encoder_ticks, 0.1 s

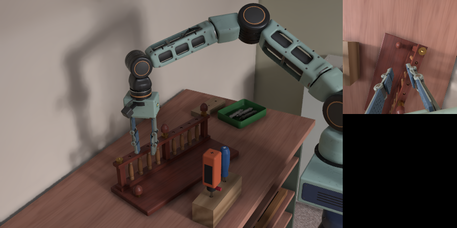R joints 18 60 66 81 -55 74 -59, 580 180 166, 0 0 -100, 94 34 0, 40. Torso joints 429. Base. Camera -139 1143 938, 47 -74 -48, -85 -52 -4
2251,2731,2795,2965,1418,2894,1381,40,429,0,0,2048

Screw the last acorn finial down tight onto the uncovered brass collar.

2243,2772,2838,2959,1366,2917,1128,40,429,0,0,2048
